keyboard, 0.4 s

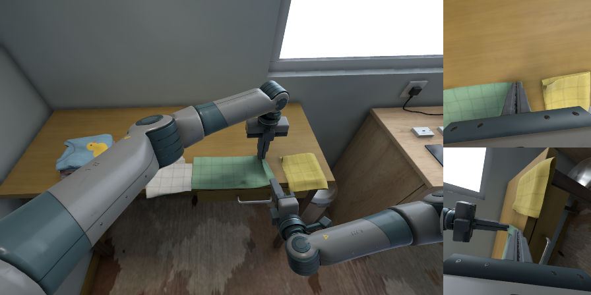R 174 627 386, -5 33 94, 13 94 -32, 2. L 145 623 505, 1 100 0, 100 -1 5, 3. Base. Head -3 49. Camera 1488, 0 75 66, 100 0 0

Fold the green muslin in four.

R> a18 r38 s1 i1 q5 l15 x2 L> a13 r28 s1 l3 z3
